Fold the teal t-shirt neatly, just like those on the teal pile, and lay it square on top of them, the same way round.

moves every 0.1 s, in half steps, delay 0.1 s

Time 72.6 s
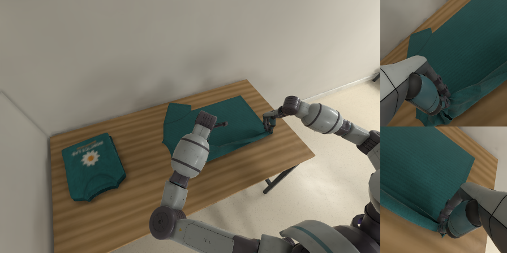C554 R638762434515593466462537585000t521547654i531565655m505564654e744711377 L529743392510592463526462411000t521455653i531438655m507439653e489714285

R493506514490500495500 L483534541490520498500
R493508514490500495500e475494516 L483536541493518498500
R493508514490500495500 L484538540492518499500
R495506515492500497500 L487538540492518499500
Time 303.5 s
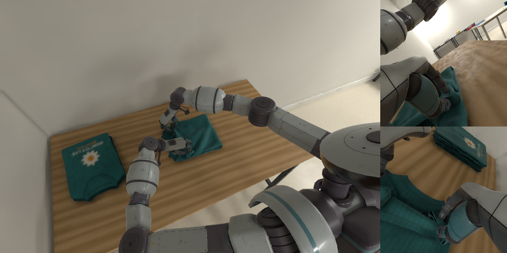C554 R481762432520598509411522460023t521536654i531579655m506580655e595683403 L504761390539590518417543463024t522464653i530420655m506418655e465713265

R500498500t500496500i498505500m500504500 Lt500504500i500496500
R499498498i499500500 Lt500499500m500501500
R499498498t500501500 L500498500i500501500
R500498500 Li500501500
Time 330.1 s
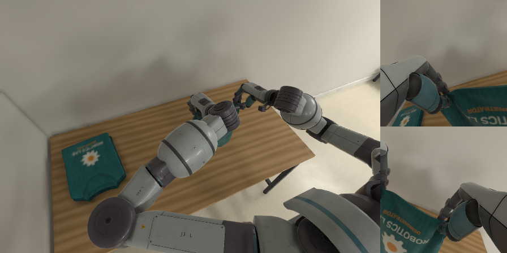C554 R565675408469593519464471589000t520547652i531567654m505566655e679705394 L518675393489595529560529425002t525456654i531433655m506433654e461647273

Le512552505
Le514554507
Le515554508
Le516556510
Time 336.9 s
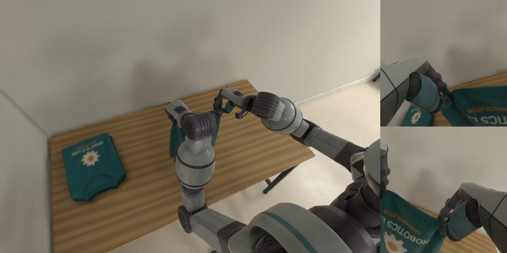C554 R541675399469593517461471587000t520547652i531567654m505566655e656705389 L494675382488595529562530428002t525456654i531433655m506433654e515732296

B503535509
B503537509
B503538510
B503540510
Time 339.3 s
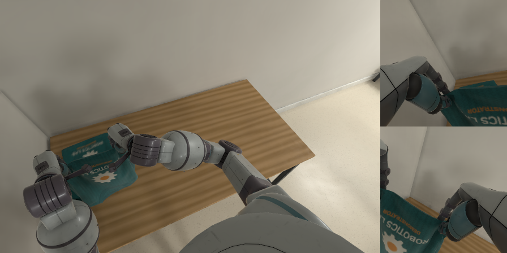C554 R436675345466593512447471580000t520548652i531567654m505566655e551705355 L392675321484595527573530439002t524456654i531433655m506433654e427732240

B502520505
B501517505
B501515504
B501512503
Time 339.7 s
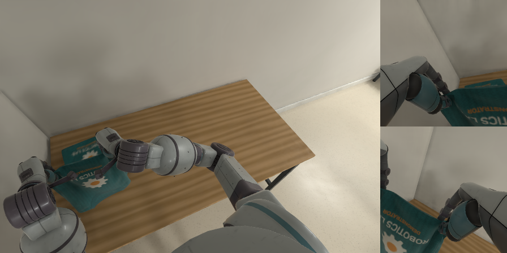C554 R427675340466593512446471579000t520548652i531567654m505566655e542705351 L384675315483595526574530440002t524456654i531433655m506433654e420732235

B501509502
B501506501
hold
hold
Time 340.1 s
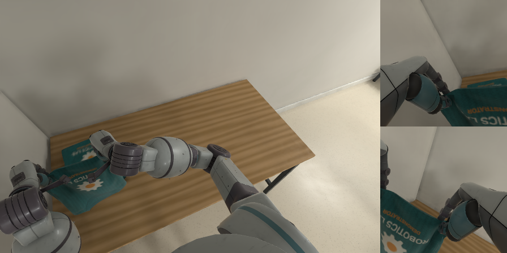C554 R424675338466593512446471579000t520548652i531567654m505566655e538705349 L380675313483595526574530440002t524456654i531433655m506433654e416732232

hold
hold
hold
hold
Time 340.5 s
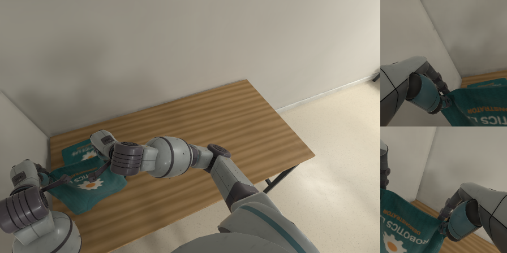C554 R424675338466593512446471579000t520548652i531567654m505566655e538705349 L381675313483595526574530440002t524456654i531433655m506433654e416732232

hold
hold
hold
hold
hold
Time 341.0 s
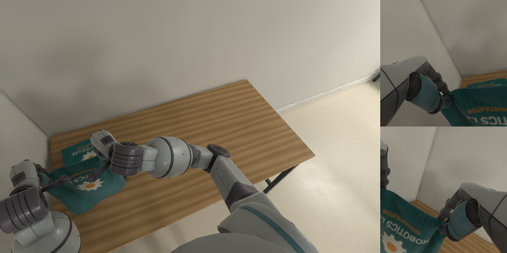C554 R424675338466593512446471579000t520548652i531567654m505566655e538705349 L380675313483595526574530440002t524456654i531433655m506433654e416732232

hold
R500500500
hold
hold
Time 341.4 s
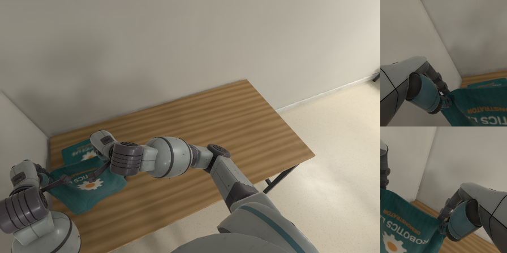C554 R424675338466593512446471579000t520548652i531567654m505566655e538705349 L380675313483595526574530440002t524456654i531433655m506433654e416732232

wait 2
R498504501 L498504501e491498492
R495508504497500500500 L495508504497498500500e481496484
R494516508 L492516506e478496477
R491518511 L489518509e482498473
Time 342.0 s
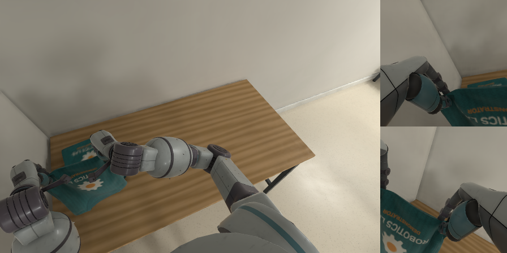C554 R424676338466594511446471579000t520548652i531567654m505566655e538705349 L380676313483595525575529440002t524456654i531433655m506433654e414731230

R489528515499500498500 L485528513e494506474
R486528517 L483530517500500497500e503508482
R484534521499500498500 L480534520
R482536526 L478534524499500498500
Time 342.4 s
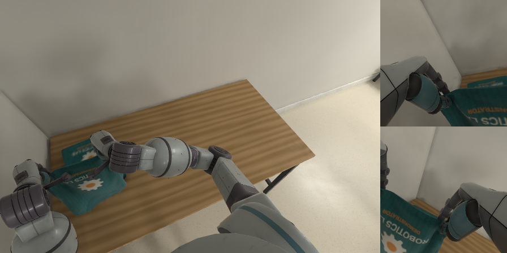C554 R421681341467594510445472579000t520548652i531567654m505566655e540707348 L377681316484596524575528440002t524456654i531433655m506433654e412732226

R480538533497500500500 L477536528499502498500
R479536537496498498500 L476536534497502497500
R478536539495498497500 L474536538497502497500
R477534541 L473534539497504497500
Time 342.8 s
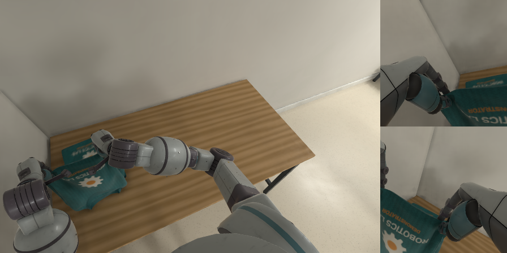C554 R417688347468595508445475579000t520547652i531567654m505566655e542708347 L373688321486596523575526439002t524456654i531433655m506433654e414733225

R477534541496500498500 L473534539497504497500
R477534541495500497500e500496503 L473534539498504494500
R476534539495498497500 L474534538496504495500
R476536539496498498500 L474536538497502497500
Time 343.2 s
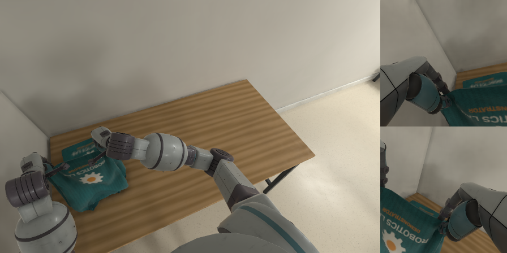C554 R412695355471596505444479580000t520548652i531567654m505566655e542709347 L368695329490597521574521437002t524456654i531433655m506433654e413732227

R477538538496498498500 L477538538497502497500
R480536538496500495500 L479538537498502494500
R479536537496500495500 L477536535496502495500
R477538535495498497500 L475536535496502495500
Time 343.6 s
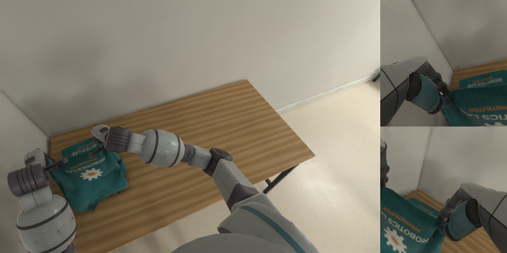C554 R408703363474596501442483580000t520548652i531567654m505566655e541708347 L363703337493598518574517435002t524456654i531433655m506433654e413730230

R477540538495498497500 L475538535496502495500
R478538539496500498500 L476538536496502495500
R479538537496500498500 L479538537497502497500e477486504
R479538537495498497500e488494505 L477538535497502497500e461480494
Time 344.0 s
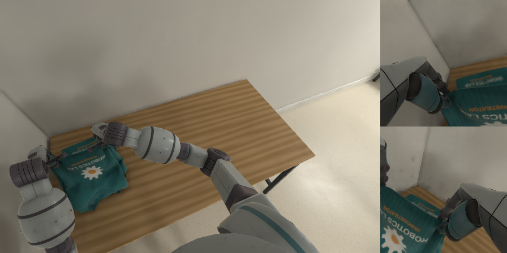C554 R403711371476597497441488580000t520548652i531567654m505566655e538708346 L358711344497599514573512433002t524456654i531433655m506433654e412728234

R479536537495498497500e485490505 L476538534496502495500e467480499
R476536536495498497500e483492501 L475538535498502494500
R479538537e480494498 L476538536498504494500
R479540537497500497500 L477540535496504495500
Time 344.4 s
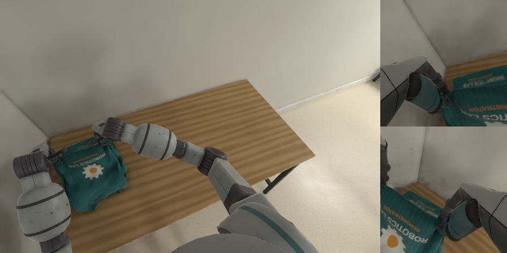C554 R399719378479598493440493579000t520548652i531567654m505566655e535707347 L354719352501599511573507432002t524456654i531433655m506433654e406724235

R480536535497500497500 L477534535497502497500
R480534533495498497500 L479534534497502497500
R482532528 L482534528497502497500
R484528527497500497500 L482526526499502498500
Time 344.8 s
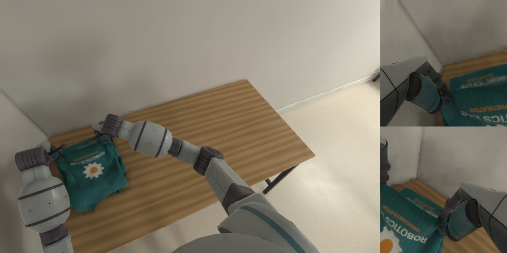C554 R395727385482598489439497579000t520548652i531567654m505566655e530705347 L349727359504600508571503430002t524456654i531433655m506433653e405721240

R488522523499500498500 L487522522499502498500
R489516518499500498500 L489518518499502498500
R492512512 L492512512
R495510510 L494510508499500498500
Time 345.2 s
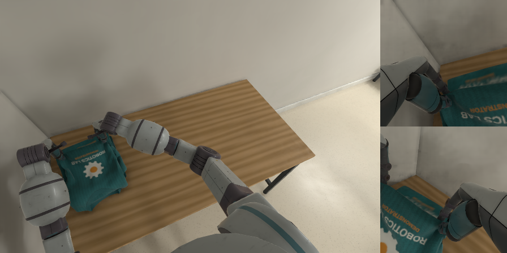C554 R392732390484598487438500579000t520548652i531567654m505565655e526704346 L347732364506600506570500429002t524456654i531433655m506433653e405719244

R500506506500500500500
R500502503
L500500500
hold
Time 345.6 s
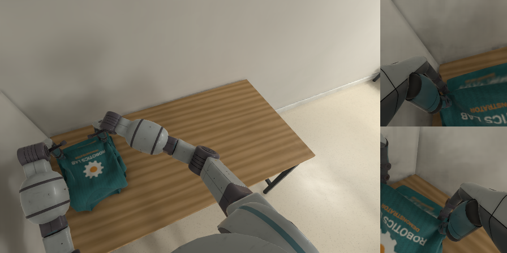C554 R391733391484598487438500579000t520548652i531567654m505565655e525704346 L346733365507600506570499429002t524456654i531433655m506433653e405718245

hold
hold
R500500500
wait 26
R498502501 L497502503
R498504504498500501500 L497504505501502502500
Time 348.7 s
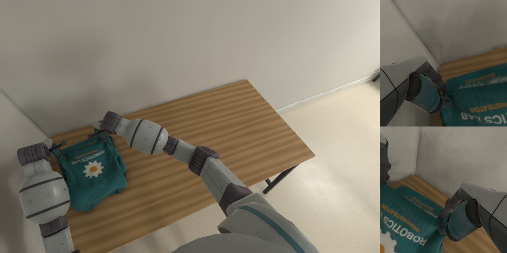C554 R391733391484598487438500579000t520548652i531567654m505565655e525704346 L346733365507600506570499429002t524456654i531433655m506433653e405718245

R497508508 L495508510500502500500e490494501
R495512512499500498500 L492512512e483488499
R490516516 L489516515499500498500e479482503
R487518519499500498500 L487518519499502498500e481480506
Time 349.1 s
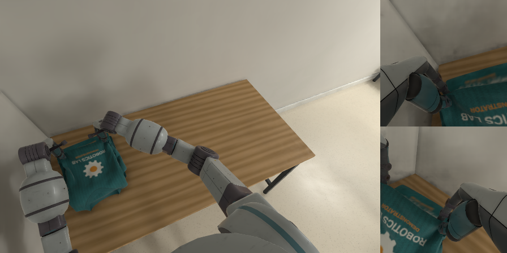C554 R390735393484598486438501579000t520548652i531567654m505565655e524704346 L345736367507600505570499428002t525456654i531433655m506433653e403717245

R487524519496500498500 L487522522e488482513
R485524523 L484524521497502497500
R485520526499498498500 L484520524
R485520526499498498500 L484522524499502498500
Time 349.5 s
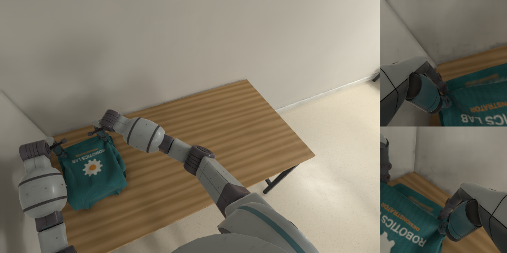C554 R387740397485598484438503578000t520548652i531567654m505565655e520702346 L342740371508600503569497427002t525456654i531433655m506433653e400713247

R485524523 L487524524499502498500
R485522526499500498500 L485522526499502498500e486474520
R485520526499500498500 L485520526499502498500e476466515
R485520526499500498500 L481520524499502498500e479466518
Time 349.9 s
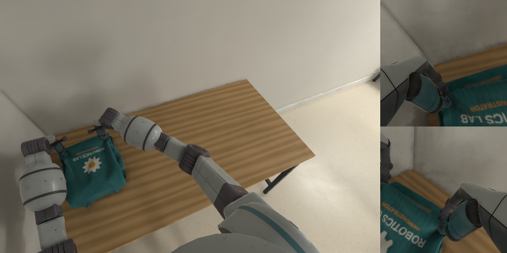C554 R384745402487598483437506578000t520548652i531567654m505565654e514699346 L339745376510600502568495426002t525456654i531433655m506434653e399708253

R484522524499500498500 L481520524499502498500
R485522526499500498500 L484522524499502498500
R484518527497500500500 L484516527499502498500
R485518529499500498500 L482518526499500498500
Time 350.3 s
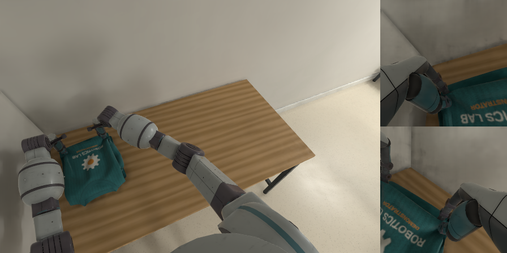C554 R381749407488597481437508577000t520548652i531567654m505565654e508696345 L336749381511599500566492425002t525456654i531433655m506434653e396701258

R484516527499500498500 L482518526499500498500
R485514523 L484516524
R488512520500500500500 L486510520500500500500
R492512518 L490508516499500498500
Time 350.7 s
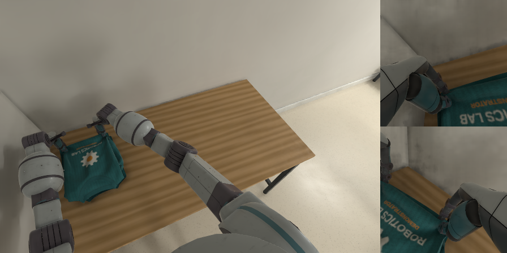C554 R378752412489597479437510577000t520548652i531567654m505565655e499690344 L332752386513599499566491425002t525456654i531433655m506433653e397694266

R493510514 L493506514
R493506511500500500500 L493504511
hold
R498506504 L497502503
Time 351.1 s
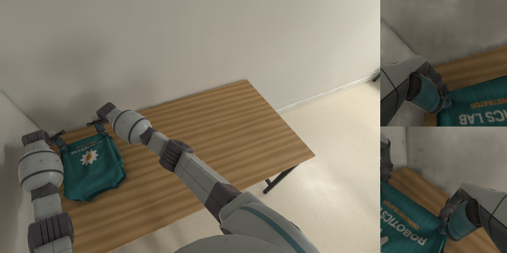C554 R377753414490597478437511577000t521548652i531567654m505566655e495686343 L331753388514599498566490425002t525456654i531433655m506433653e397688271

R500506503
hold
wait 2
L497502503
R500504503502500499500
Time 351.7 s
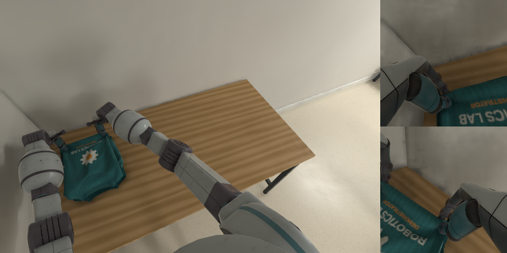C554 R377753414490597478437511577000t521548652i531567654m505566655e494686343 L331753388513599498566490425002t525456654i531433655m506433653e397688271

R498502504 L497500505
R497500508503500500500 L495498507501500502500
R495500510 L494498508
R495500510504500499500 L494498508
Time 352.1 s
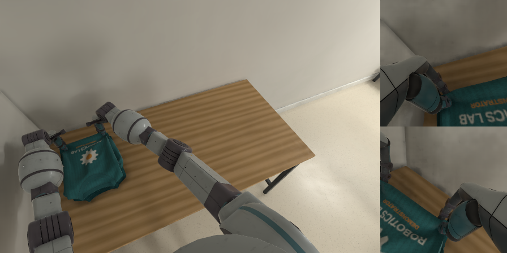C554 R376753415490597479437510577000t521548652i531567654m505565655e493685343 L331753389513599499566490425002t525456654i531433655m506433653e397687271

R495500510504500499500 L493498511501500502500
R495500510504500499500 L495500510
R497502508 L497502508500498503500
R495502507503502500500 L497502505
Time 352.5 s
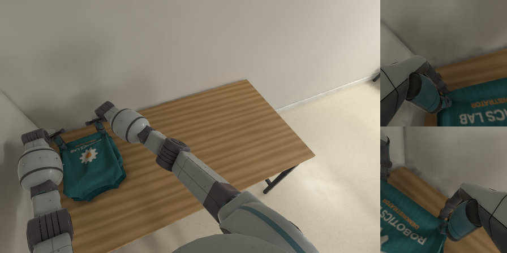C554 R376752417491598481437509577000t521548652i531567654m505565655e492683343 L330753390512599499566491425002t525456654i531433655m506433653e397685273

hold
hold
R501502502
hold
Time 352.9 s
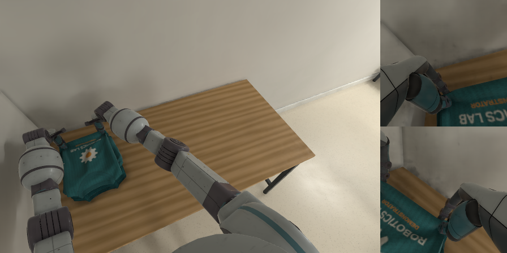C554 R375752417491598482438509578000t520548652i531567654m505565655e491682343 L330753391512599499567492426002t525456654i531433655m506433653e398684274

hold
hold
R500504503t504528488i498482492m501491495 Lt501467486i498521490m501508496
R498504504501500502500t503511495i498496497m501503498 L497500503503500500500t499484493i499505496m500497499
R495502504504500502500t501489500i498514500m500518500 L495500504504500502500t497508499i499483501m500485501
